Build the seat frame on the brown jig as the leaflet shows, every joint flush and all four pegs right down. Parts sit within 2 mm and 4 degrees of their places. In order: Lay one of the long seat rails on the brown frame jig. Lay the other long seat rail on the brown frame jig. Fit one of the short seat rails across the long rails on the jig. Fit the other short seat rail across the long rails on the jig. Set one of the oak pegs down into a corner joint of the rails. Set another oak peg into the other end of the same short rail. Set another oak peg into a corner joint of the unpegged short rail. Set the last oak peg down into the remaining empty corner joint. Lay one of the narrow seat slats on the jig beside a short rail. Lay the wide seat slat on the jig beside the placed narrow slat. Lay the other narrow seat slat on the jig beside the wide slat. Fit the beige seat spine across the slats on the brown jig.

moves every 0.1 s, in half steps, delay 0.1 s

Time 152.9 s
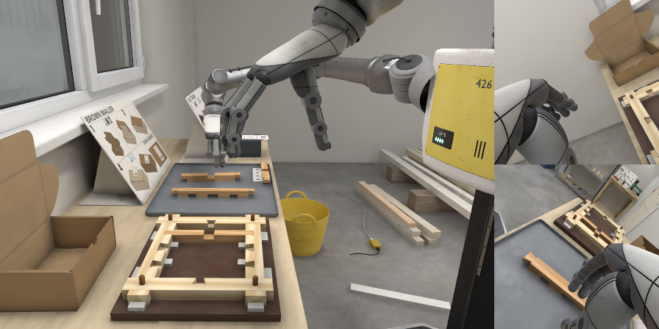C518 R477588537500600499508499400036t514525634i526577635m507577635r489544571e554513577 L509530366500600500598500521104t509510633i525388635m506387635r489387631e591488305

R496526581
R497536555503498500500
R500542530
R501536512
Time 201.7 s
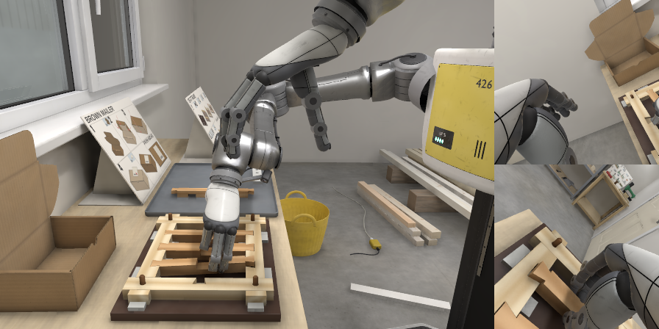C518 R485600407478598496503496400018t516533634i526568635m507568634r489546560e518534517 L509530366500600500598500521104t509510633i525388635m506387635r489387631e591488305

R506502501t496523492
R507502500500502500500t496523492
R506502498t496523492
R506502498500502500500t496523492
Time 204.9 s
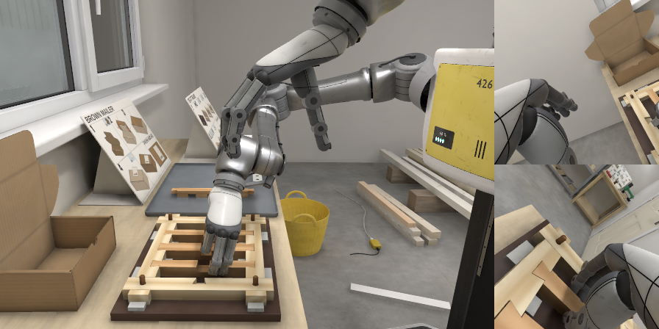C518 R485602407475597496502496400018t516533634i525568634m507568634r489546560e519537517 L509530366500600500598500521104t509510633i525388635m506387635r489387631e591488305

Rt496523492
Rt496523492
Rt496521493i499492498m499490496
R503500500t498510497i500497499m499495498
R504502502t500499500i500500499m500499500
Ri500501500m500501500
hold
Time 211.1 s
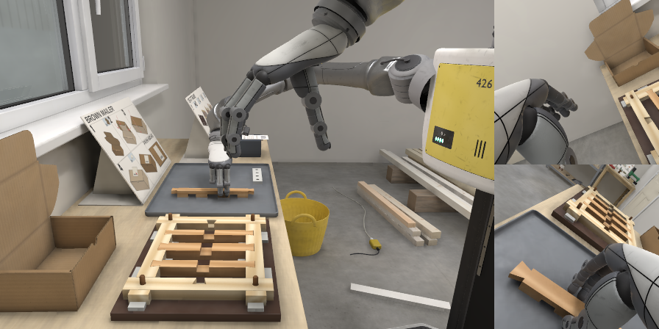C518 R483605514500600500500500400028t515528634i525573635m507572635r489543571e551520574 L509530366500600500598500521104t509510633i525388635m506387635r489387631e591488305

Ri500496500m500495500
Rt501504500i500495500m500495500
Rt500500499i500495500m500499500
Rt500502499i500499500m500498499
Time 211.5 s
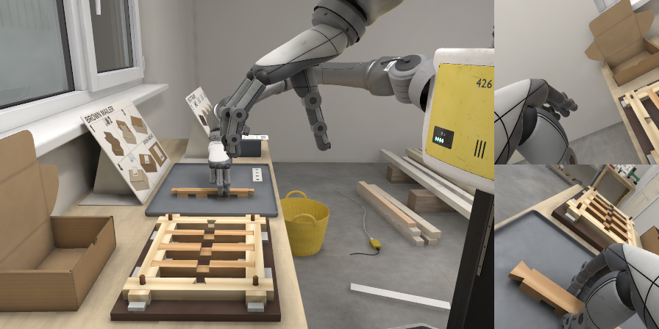C518 R482605514500600500500500400021t515531635i525569636m507568636r489543571e551520574 L509530366500600500598500521104t509510633i525388635m506387635r489387631e591488305

R503500500t501513497i499497499m500494498r500500498
Rt503524493i499493497m500490496r500500497
R502498499t503529490i498488496m499487494r500500497
Rt503527490r500500497
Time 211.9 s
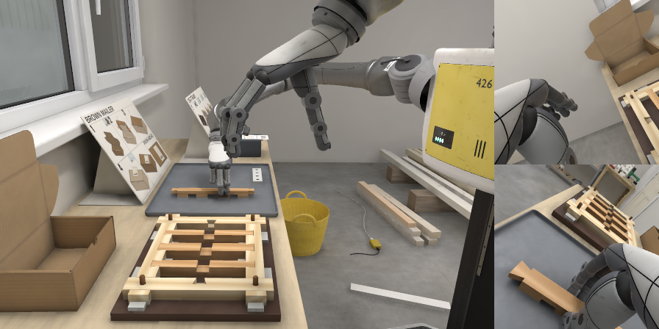C518 R483605514500600500500500400019t516533634i525568635m507568636r489543569e551520574 L509530366500600500598500521104t509510633i525388635m506387635r489387631e591488305

Rt503527491i498487496m499486494r500500497
Rt503526491r500500497
Rt502526490r500500497
R502496499t502527490r500501497
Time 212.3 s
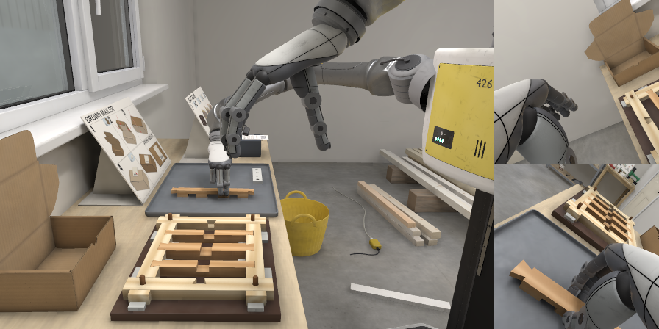C518 R482605514500600500500500400018t516533634i525568635m507568635r489543565e551520574 L509530366500600500598500521104t509510633i525388635m506387635r489387631e591488305

R502480499t502526490r500501497
R503460498t502526490e500480500
R502436493500502500500t502526491r500501498e504468502
R502422483500508500500t502526491e508464504
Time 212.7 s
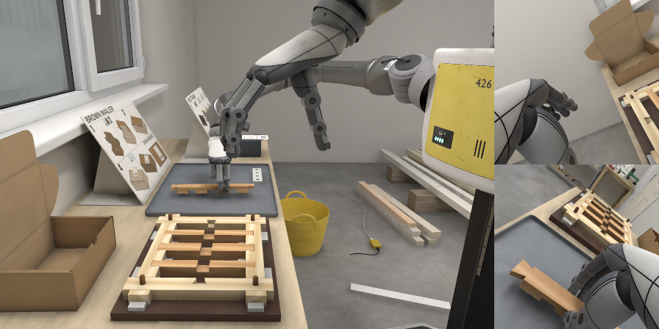C518 R482598513500600500499500400018t516533634i525568635m507568636r489545562e552516575 L509530366500600500598500521104t509510633i525388635m506387635r489387631e591488305

R500430457500518500500t502526491r500501499e502468499
R499448433500528500500t502526491r499502499e495476494
R498472421500534500500t502526491e489482488
R499488418498536501500t502526490
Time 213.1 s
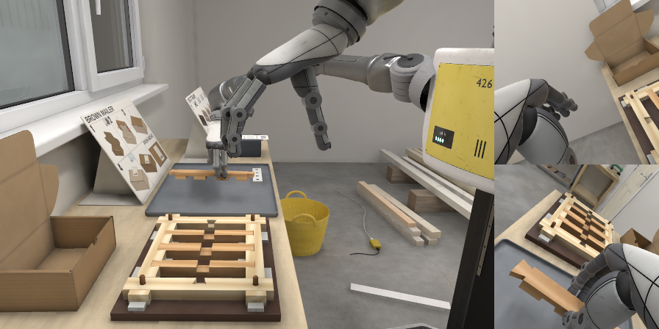C518 R482587503500600501484501401018t516533634i525568635m507568636r489546560e552510575 L509530366500600500598500521104t509510633i525388635m506387635r489387631e591488305

R497496417500538503500t502526490
R499498416500538503500t502526491
R502498416500536503500t502526491
R502498416500534503500t502526491
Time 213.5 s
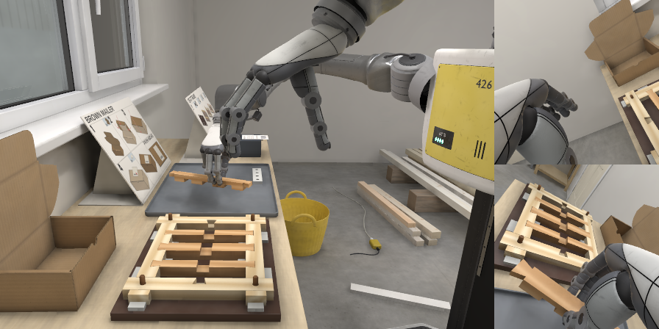C518 R481586483501600501454501411018t516533634i525568635m507568636r488547560e546510570 L509530366500600500598500521104t509510633i525388635m506387635r489387631e591488305

R500498417498536501500t502526491
R499500416497536502500t502526491
R499500416498536504500t501526490
R497498417500538503500t501526490
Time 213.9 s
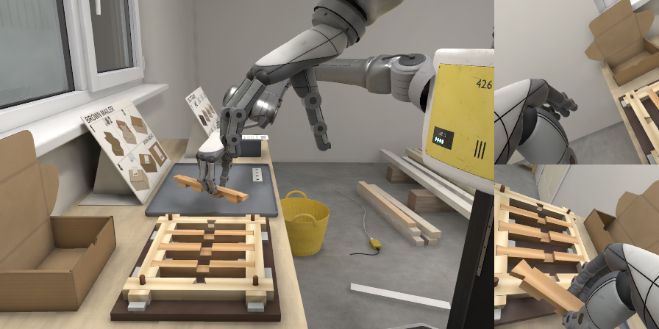C518 R481586465500600500432501426018t516533634i525568635m507568636r488547560e538518562 L509530366500600500598500521104t509510633i525388635m506387635r489387631e591488305

R497498417500538503500t501526491
R500500417501536502500t501526491e451540425
R500500417501536502500t501526491e451534415
R499500418501536502500t501526491e453530408
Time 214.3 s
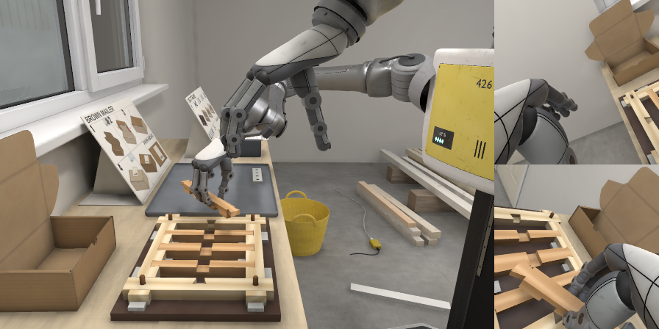C518 R480586450500600500417501445018t516533634i525568635m507568636r488547560e530524551 L509530366500600500598500521104t509510633i525388635m506387635r489387631e591488305

R499500418501536502500t501526491e458530404
R497498417502536503500t501526490e461526394
R499498418502536503500t501526490e467520392
R499500418501536502500t501526491e474520392
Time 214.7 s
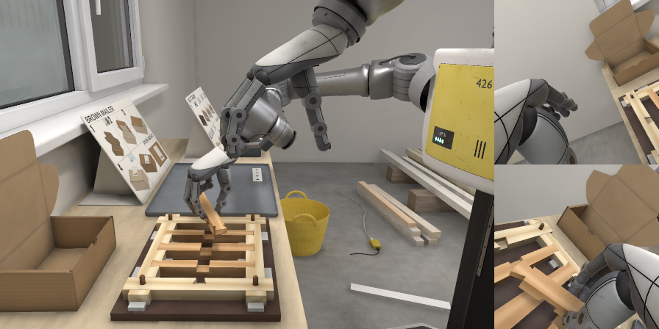C518 R479586430500600501404500472018t516533634i525568635m507568636r488547560e519530525 L509530366500600500598500521104t509510633i525388635m506387635r489387631e591488305

R499504426501534502500t501526491e481518394
R501508434501530502500t501526491e489520406
R500518450501522502500t501526491e495518424
R501528464501516502500t501526491
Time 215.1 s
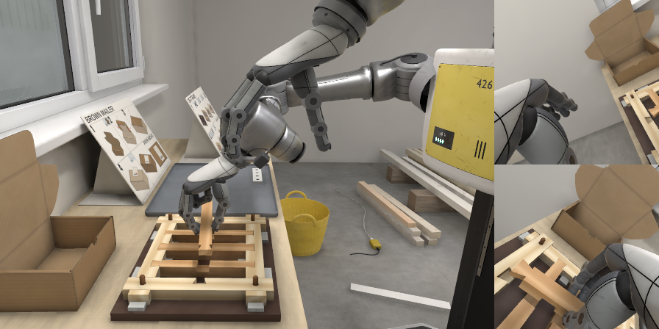C518 R479588417500600501400500492018t516533634i525568635m507568636r488547560e517533510 L509530366500600500598500521104t509510633i525388635m506387635r489387631e591488305

R502528483t501526490
R503522498t501526490
R501512504498500501500t501526491
Rt500526491
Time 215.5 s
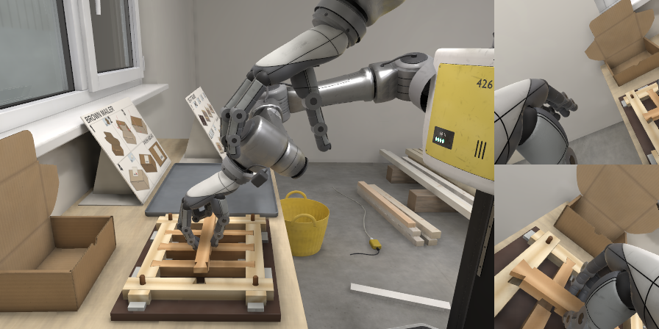C518 R478594413500600502400500498018t516533634i525568635m507568636r488547560e517537502 L509530366500600500598500521104t509510633i525388635m506387635r489387631e591488305

Rt500526491
Rt500526491
Rt500526490
Rt500526490
Rt500526491
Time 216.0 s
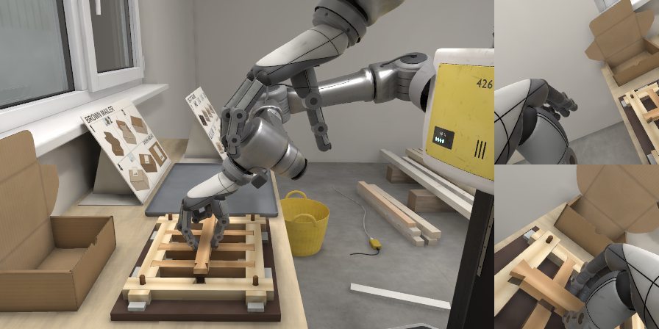C518 R478594413500600501400500498018t516533634i525568635m507568636r488547560e517537503 L509530366500600500598500521104t509510633i525388635m506387635r489387631e591488305

R501498504t500526491
Rt500526491
Rt500526491
Rt500526491
Rt500526490
R502500503t500526490
R502504503503502500500t500526491
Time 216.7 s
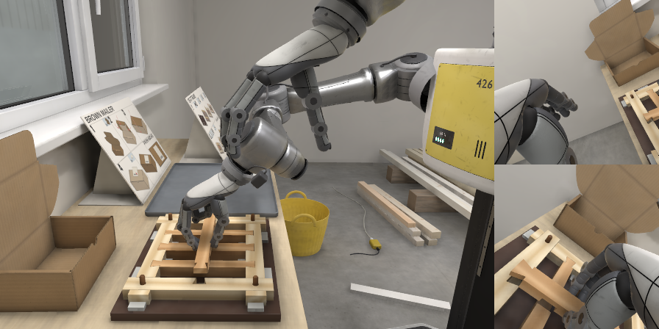C518 R478594414500600501400500498018t516533634i525568635m507568636r488547560e517538503 L509530366500600500598500521104t509510633i525388635m506387635r489387631e591488305

R500508503t500526491
R501508502t500526491
R503508500t500526491
R503504500t500526491
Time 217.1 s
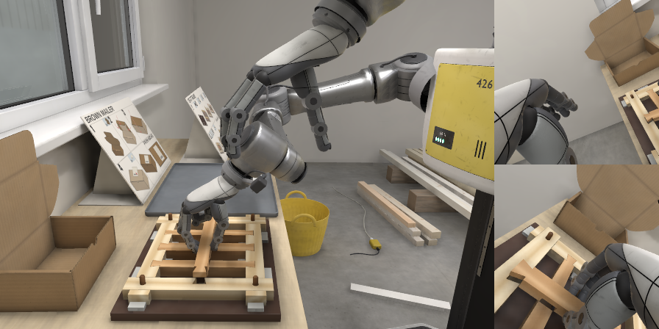C518 R478596414500600503400500499018t516533634i525568635m507568636r488547560e517539502 L509530366500600500598500521104t509510633i525388635m506387635r489387631e591488305

R504500502t500526490i499488495
R504500505t499526490
Rt499526491i499488496
R498498504t499526490
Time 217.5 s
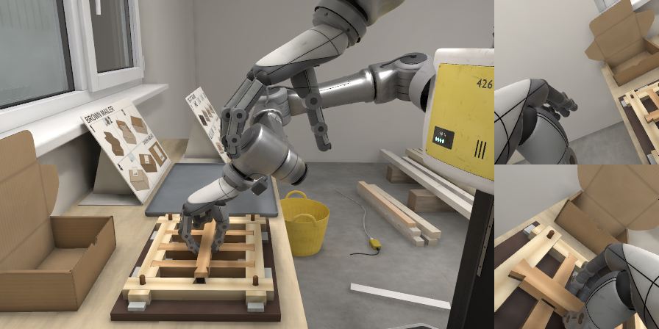C518 R479597414500600503400500498018t516533634i526568635m507568636r488547560e517539502 L509530366500600500598500521104t509510633i525388635m506387635r489387631e591488305

R497498502t499526491
R497500500t499526491
R502500499t499526491
R506500501t499526491
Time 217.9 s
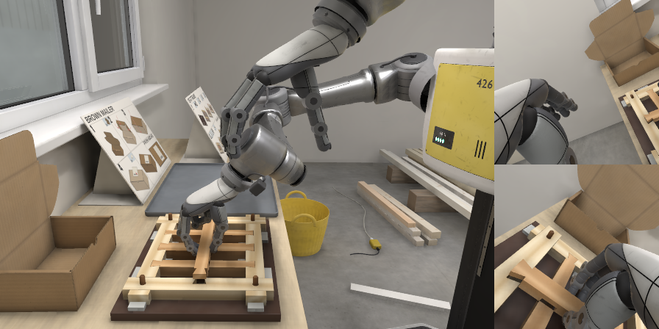C518 R478597414500600503400500499018t516533634i526568635m507568636r488547560e517539502 L509530366500600500598500521104t509510633i525388635m506387635r489387631e591488305

Rt499526491
R505498504t499526491
R504500505t499526491
R501504502t499526491
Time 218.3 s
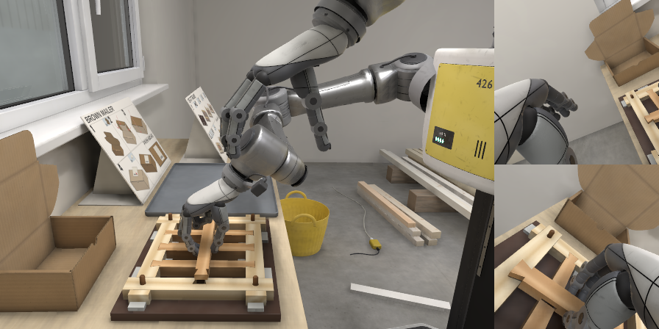C518 R478597414499600503400499498018t516533634i526568635m507568636r488547560e517540502 L509530366500600500598500521104t509510633i525388635m506387635r489387631e591488305

R501506502t499525491
R501506502t499526491
R501506502t499526491
R503504500t499526490
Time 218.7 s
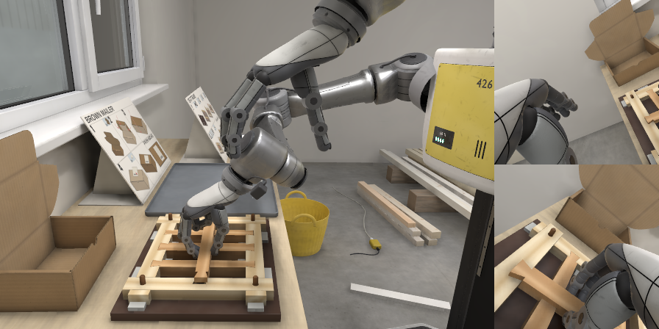C518 R478599414499600503400500498018t516533634i526568635m507568636r488547560e518540502 L509530366500600500598500521104t509510633i525388635m506387635r489387631e591488305

Rt499526490
R504502502t499526491
R502502503t499525491
R501504504t499525491
R500504503t499525491
R498504501t499525491
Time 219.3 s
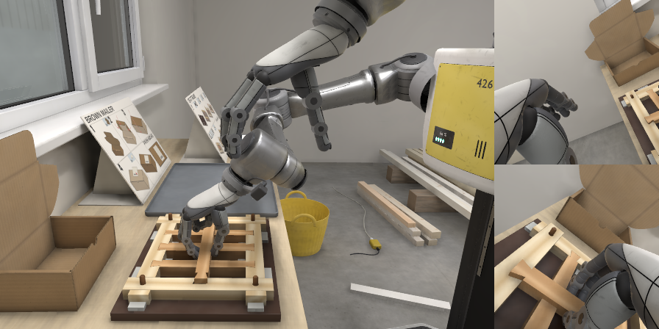C518 R478599414499600503400499498018t516533634i526568635m507568636r488547560e518541502 L509530366500600500598500521104t509510633i525388635m506387635r489387631e591488305

R498506501t499526491
R501506502t499526490
R501498502t499526490m499487494
Rt499526490
Rt499526490
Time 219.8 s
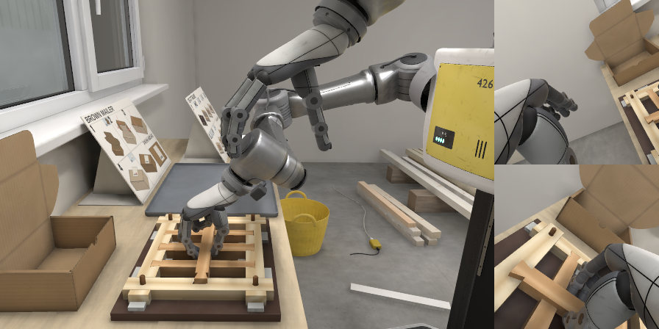C518 R478599414500600503400500498018t516533634i526567635m507567635r488547560e518541502 L509530366500600500598500521104t509510633i525388635m506387635r489387631e591488305

Rt499526490
Rt499526491
Rt499526491
Rt499526491
R502500503t499526491
R502498503t499526491
R502498503500502503500t499526491
Rt499526491
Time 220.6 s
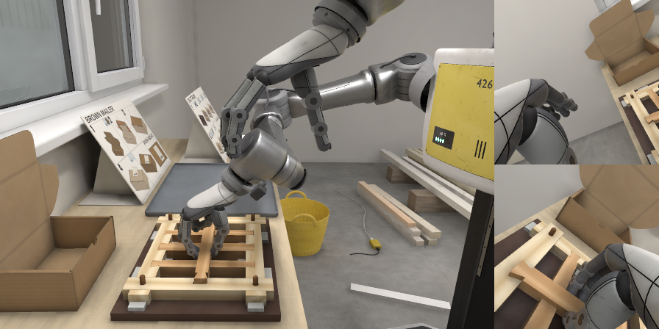C518 R478599414499600503400499499018t516533634i526567635m507567635r488547560e518541502 L509530366500600500598500521104t509510633i525388635m506387635r489387631e591488305

R502500503t499526491
Rt499526491
R502502503t499526491
Rt499526491
R502504503t499526491
R501504504t499526491
R500504503t499526491
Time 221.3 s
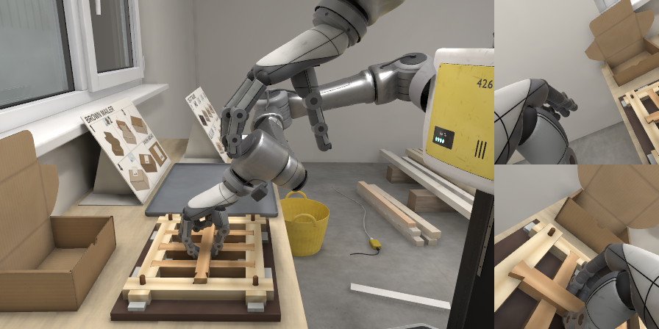C518 R478599414498600502400498499018t516533634i526567635m507567635r488547560e518541502 L509530366500600500598500521104t509510633i525388635m506387635r489387631e591488305

Rt499526491
R500506503t499526491
R501508502t499526491
R502510503t499526491
R502514503t499526491
R502516503t499526491
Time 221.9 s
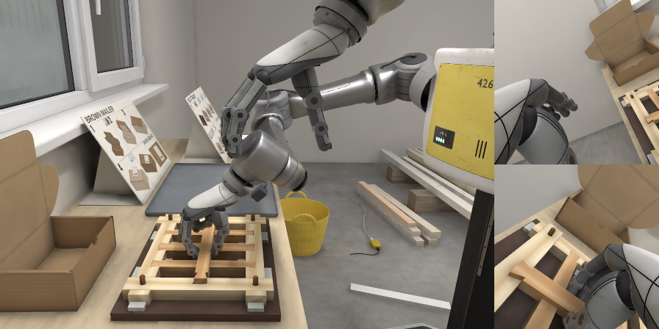C518 R478599414498600502400498499018t516533634i526567635m507567635r488547560e518542502 L509530366500600500598500521104t509510633i525388635m506387635r489387631e591488305

R501498502t499526491
Rt499526491
Rt499526491
R502498503t499527491m500488495
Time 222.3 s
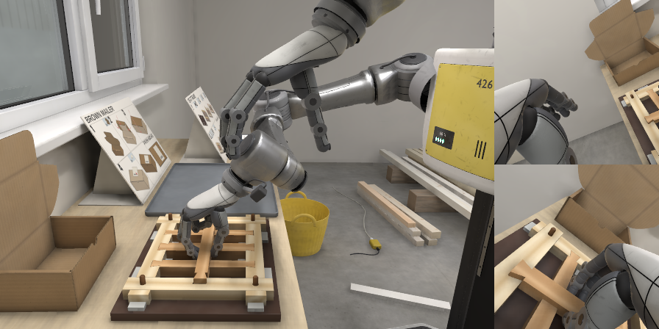C518 R478600414498600503400499499018t516532634i526567635m507567635r488547560e518542502 L509530366500600500598500521104t509510633i525388635m506387635r489387631e591488305

Rt499526491
Rt499526491
Rt499526491
R501498502t499526491
R501498502501502502500t499526491
R503500500t499526491
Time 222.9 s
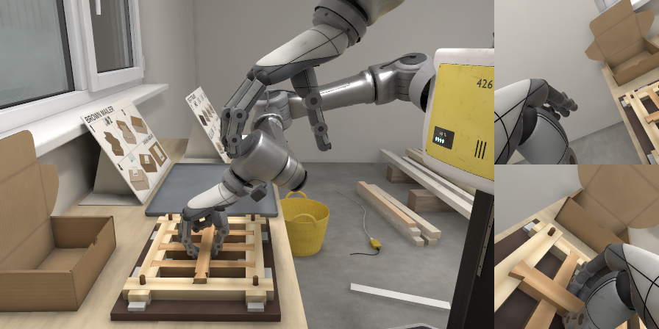C518 R478599414498600503400498500018t516533634i526567635m508567635r488547560e518542502 L509530366500600500598500521104t509510633i525388635m506387635r489387631e591488305

R503500500500500500500t499527491
R502502503t499526491
R502502506t499526491i498488496
R499502506t500526491
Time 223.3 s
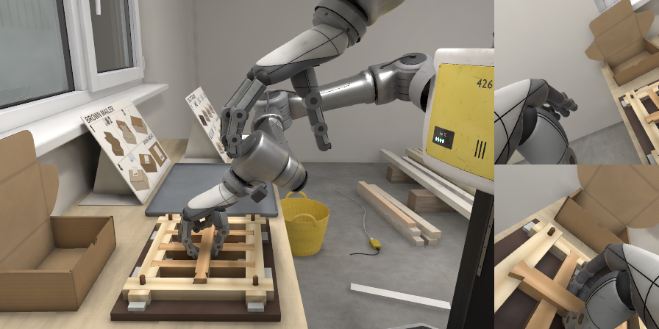C518 R478599414498600503400498500018t516533634i526567635m508567635r488547560e518542502 L509530366500600500598500521104t509510633i525388635m506387635r489387631e591488305

R498504504t500526491
R498504501t500526490
R498506501t500527490
R500506503t500527490
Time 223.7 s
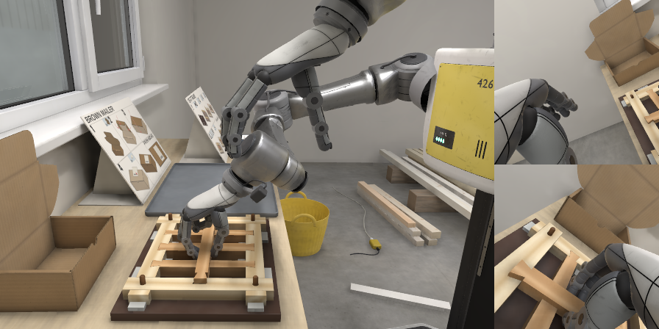C518 R478600414498600503400498500018t516532634i526567635m508567635r488547560e518542501 L509529366500600500598500521104t509510633i525388635m506387635r489387631e591488305

R501498502t500527491i498489496
Rt500527491
Rt500527490
Rt500527490
Rt500527490
Rt500527490
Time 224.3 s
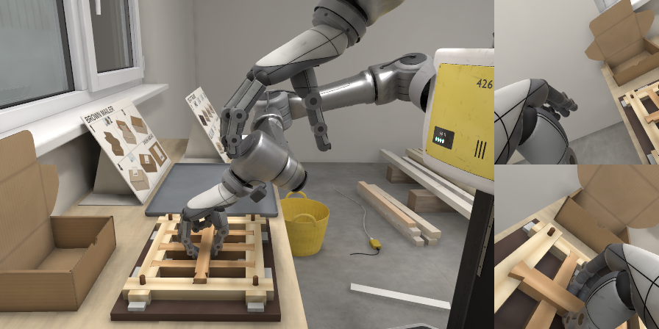C518 R478599414498600503400498500018t516532634i526567635m508567635r488547560e518542501 L509530366500600500598500521104t509510633i525388635m506387635r489387631e591488305

Rt500527490
R502500503t500527491
R502500503500502503500t500527491
Rt500527491
R502502503500502500500t500527490
Rt500527490
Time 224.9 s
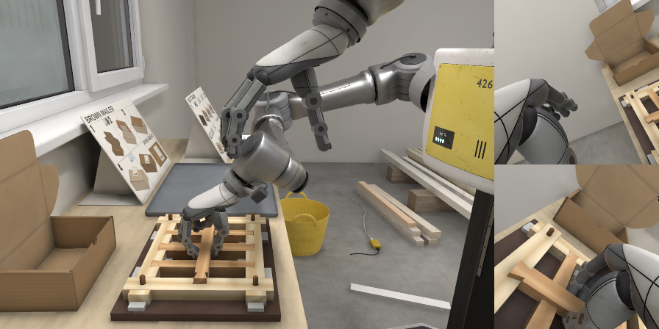C518 R478599414497600503400497501018t516533634i526567635m508567635r488547560e518542501 L509530366500600500598500521104t509510633i525388635m506387635r489387631e591488305

R502504503t500527490
Rt500527490
R500504503t500526490i498488496
R500506503t500526491
Rt500526491
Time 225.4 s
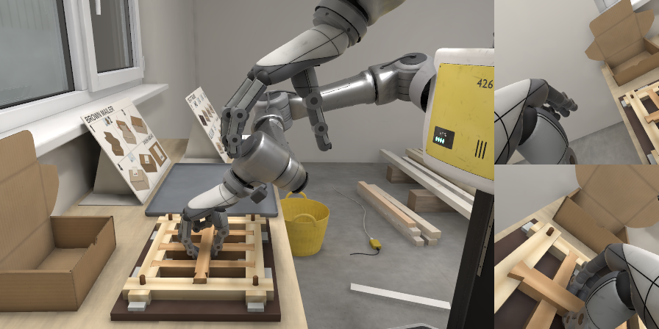C518 R478600414497600503400497501018t516533634i526567635m508567635r488547560e518542501 L509530366500600500598500521104t509510633i525388635m506387635r489387631e591488305

Rt501527491
R501508502t501527491
R502512503t501527491m498488496
R502514503t501527490
R500498503t501527491
Rt501526490
Rt501526491m500487495
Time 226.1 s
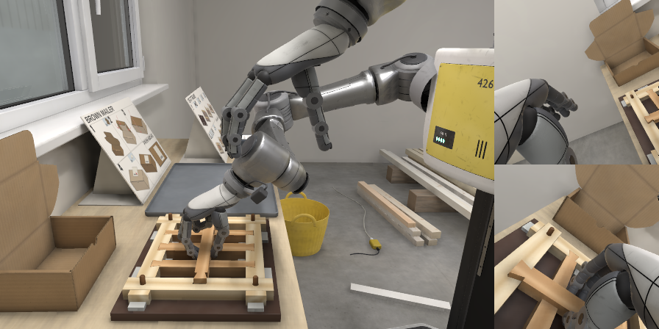C518 R478599414497600503400497501018t516533634i526567635m506568635r488547560e518542501 L509530366500600500598500521104t509510633i525388635m506387635r489387631e591488305

Rt501527490m500488495
Rt501527490
Rt501527490
R502498503t501527490
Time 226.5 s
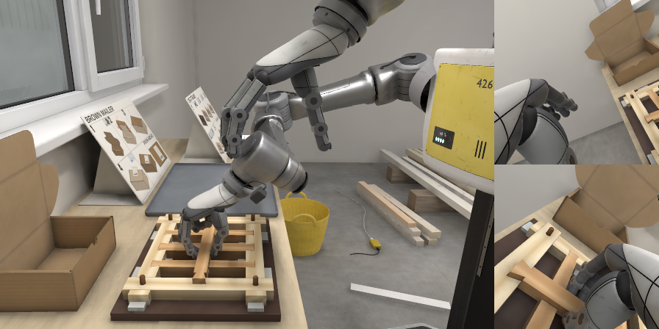C518 R478600414497600503400497502018t516533634i526567635m507567635r488547560e518543501 L509530366500600500598500521104t509510633i525388635m506387635r489387631e591488305

R504496502t501527490
Rt501527490
R503496500501498502500t501527491
Rt501527491
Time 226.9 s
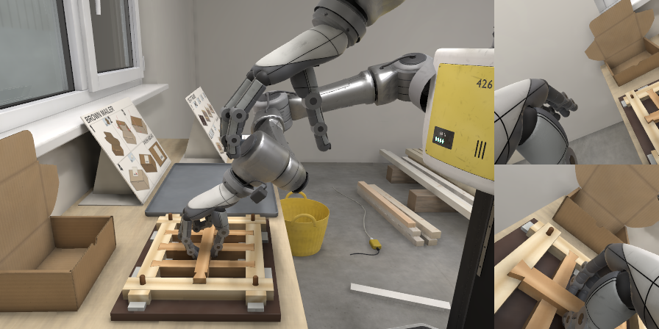C518 R478599414497600504400497501018t516533634i526567635m507567636r488547560e518542501 L509530366500600500598500521104t509510633i525388635m506387635r489387631e591488305

R506498501t501527490
R504498502t501527490
R501498502t501527490
R498500501t501527490
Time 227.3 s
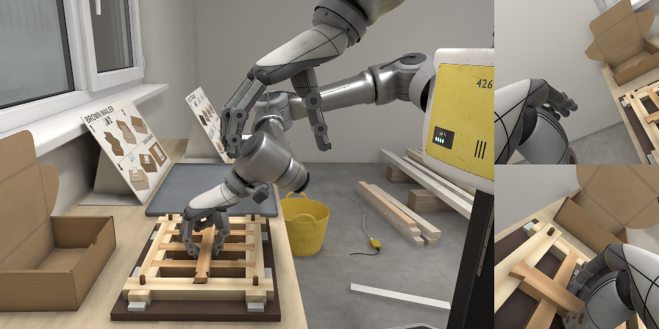C518 R478599414497600504400497501018t516533634i526567635m507567636r488547560e518542501 L509530366500600500598500521104t509510633i525388635m506387635r489387631e591488305

R497500502499502498500t501527490
Rt501527490
R500498503t501527490
Rt501527490
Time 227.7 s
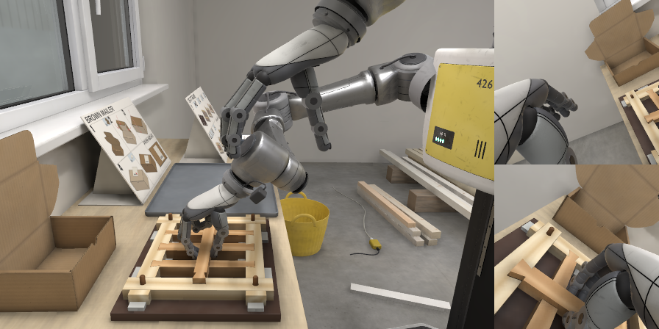C518 R478600414498600503400498502018t516533634i526567635m507567636r488547560e518543501 L509530366500600500598500521104t509510633i525388635m506387635r489387631e591488305

R501498502t501527490
R504498502t501527490
R504500502501498502500t501527490
R504500502t501527490
R506498501500498500500t501527490
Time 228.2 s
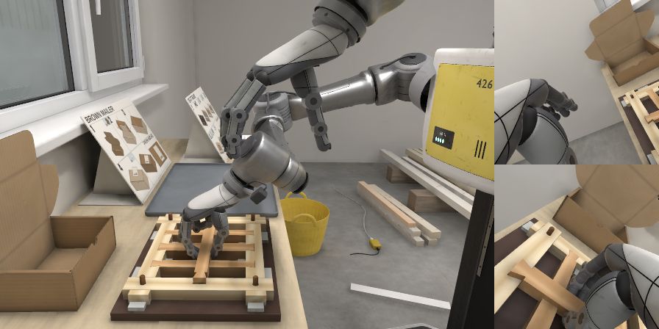C518 R478600414497600504400497501018t516533634i526567635m507567636r488547560e518543501 L509530366500600500598500521104t509510633i525388635m506387635r489387631e591488305

Rt501526490
Rt501526490m499487494
R504498502t501526491
Rt501525491
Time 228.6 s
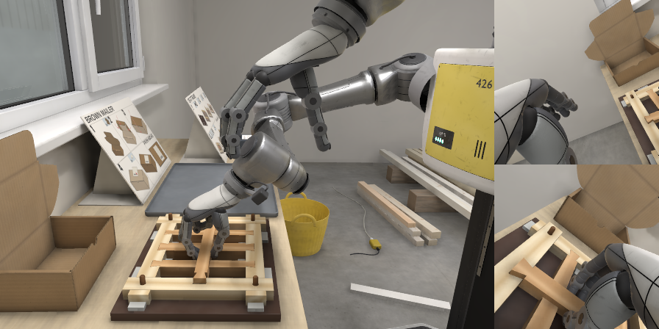C518 R478600414497600504400497500018t516534634i526568635m507568636r488547560e518543501 L509530366500600500598500521104t509510633i525388635m506387635r489387631e591488305

R501500502t501525491m499486494
R500500503500502500500t501525491
Rt501526491
Rt501526491
Rt501526491
R501498502t501526491
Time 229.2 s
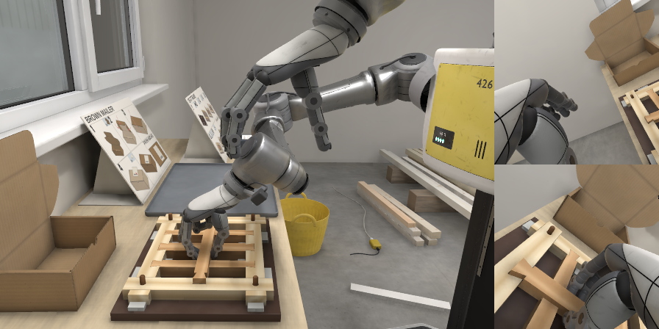C518 R478600414497600504400497501018t516533634i526567635m507568636r488547560e518543501 L509530366500600500598500521104t509510633i525388635m506387635r489387631e591488305

Rt501526491
Rt501526491
R501498502t501526491
Rt501526491
R500498500t501526490
Rt501526490
R503500500t501526490m499487494
Rt501526490
R504500502t501526491
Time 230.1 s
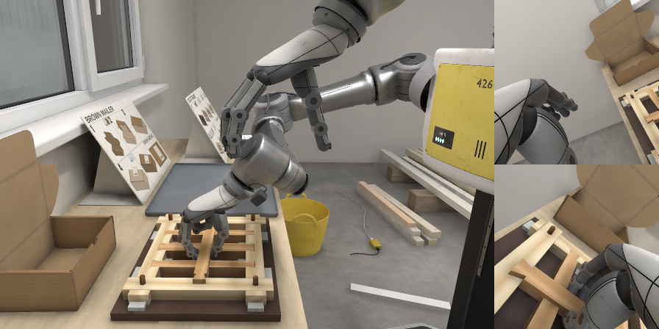C518 R478601414497600504400497501018t516533634i526567635m507568636r488547560e518543500 L509530366500600500598500521104t509510633i525388635m506387635r489387631e591488305

Rt501526491
R506498501500498500500t501526491
R504498502t501526491
R503498500500500500500t501526491
R501500502t501526491
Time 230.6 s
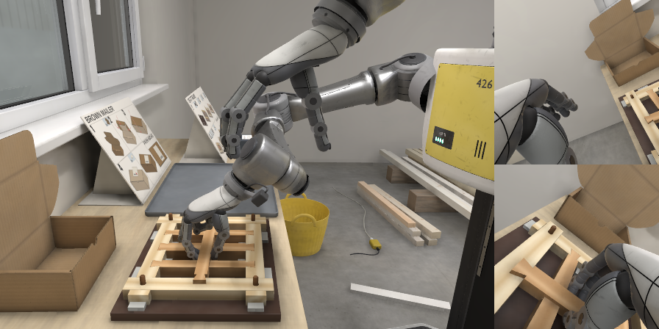C518 R478601414497600504400497501018t516533634i526568635m507568636r488547560e518543501 L509530366500600500598500521104t509510633i525388635m506387635r489387631e591488305

R501500502501502502500t501526491
R501500502503502500500t501526491
R501502502503500500500t501526491
R502502503503498500500t501526491
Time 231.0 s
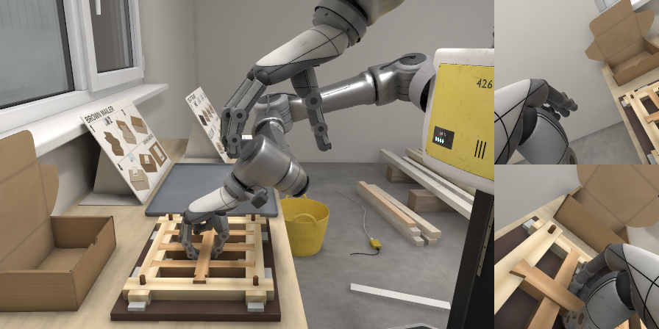C518 R478601414497600505400497502018t516533634i526567635m507568636r488547560e518544500 L509530366500600500598500521104t509510633i525388635m506387635r489387631e591488305

R502502503t501526491
R502502503503500500500t501526491
R501502502t501526491
R501502502t501526491
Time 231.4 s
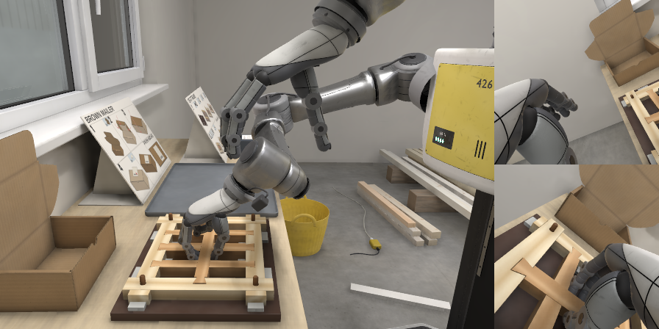C518 R478602414497600507400497501018t516533634i526567635m507568636r488547560e518544499 L509530366500600500598500521104t509510633i525388635m506387635r489387631e591488305

R502502503502500499500t501526491
Rt501526491
Rt501526491
Rt501526491
